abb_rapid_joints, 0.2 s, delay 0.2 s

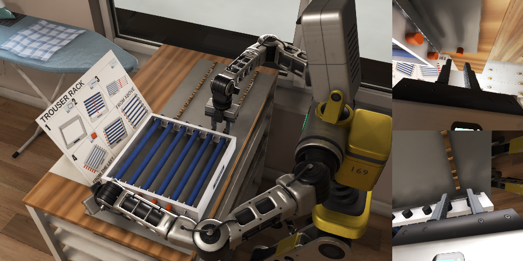R joints 89 29 -89 107 90 -91 -12, 399 -70 57, 0 0 -100, -100 1 0, 42. L joints 75 54 -71 63 95 -53 -19, 647 369 70, 59 -30 -75, 39 92 -7, 28. Torso joints 380. Base. Camera 67 906 1063, 29 -65 -70, -92 -39 -2
T_ROB_R: MoveAbsJ [89.4,28.6,-88.9,106.8,89.8,-90.9,-11.5], vmax, fine, tool0;
T_ROB_R: g_MoveTo 41.6;
T_ROB_L: MoveAbsJ [74.9,53.8,-70.9,63.1,95.1,-53.2,-18.8], vmax, fine, tool0;
T_ROB_L: g_MoveTo 27.9;
Set_torso [380.0];
Set_base [0.0,0.0,0.0];

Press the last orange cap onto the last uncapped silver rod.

T_ROB_R: MoveAbsJ [89.1,28.5,-89.0,106.7,89.6,-90.5,-11.5], vmax, fine, tool0;
T_ROB_L: MoveAbsJ [74.1,54.0,-72.7,63.8,95.0,-49.0,-22.5], vmax, fine, tool0;
Set_torso [382.1];
